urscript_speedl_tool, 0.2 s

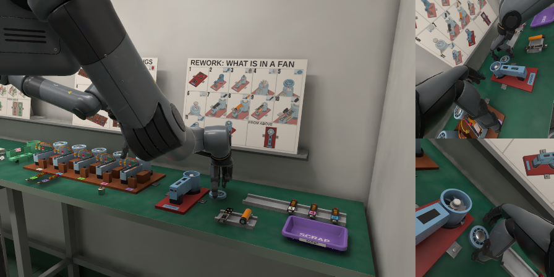R 43 386 917, 0 100 0, 24 0 97, 74, tips 17 2 124, 28 92 125, 6 92 124, -13 40 66. L -205 269 916, 2 100 0, -86 2 -51, 96, tips 17 13 122, 29 -106 123, 6 -107 125, -18 -107 121. Base. Camera 418, 1 23 97, 100 -2 0

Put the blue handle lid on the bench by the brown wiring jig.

speedl(in_tool([0.000, 0.000, 0.000, 0.00, 0.00, 0.00]), a=5) # right
rq_move(59) # right
set_thumb([0.000, 0.000, 0.000]) # right
set_index([0.000, 0.000, 0.000]) # right
set_middle([0.000, 0.000, 0.000]) # right
set_ring([0.000, 0.000, 0.000]) # right
speedl(in_tool([0.000, 0.000, 0.000, 0.00, 0.00, 0.00]), a=5) # left
rq_move(0) # left
set_thumb([0.000, 0.000, 0.000]) # left
set_index([0.000, 0.000, 0.000]) # left
set_middle([0.000, 0.000, 0.000]) # left
set_ring([0.010, 0.100, 0.005]) # left
set_base([0.000, 0.000, 0.00])
